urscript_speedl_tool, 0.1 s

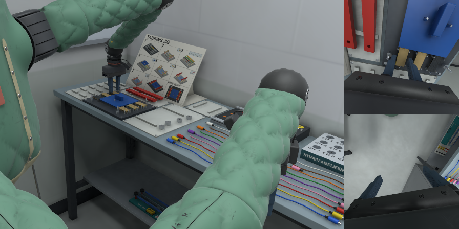R 209 428 638, 0 100 0, 19 0 98, 110. L -252 636 1776, 0 100 0, -69 0 -72, 31. Base. Camera 1500, 2 39 92, 100 -5 0

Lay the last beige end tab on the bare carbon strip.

speedl(in_tool([-0.002, -0.008, 0.002, 0.00, 0.00, 0.00]), a=5) # right
rq_move(0) # right
speedl(in_tool([-0.105, -0.088, -0.126, 0.00, 0.00, 0.00]), a=5) # left
rq_move(171) # left
set_base([0.000, 0.000, 0.00])
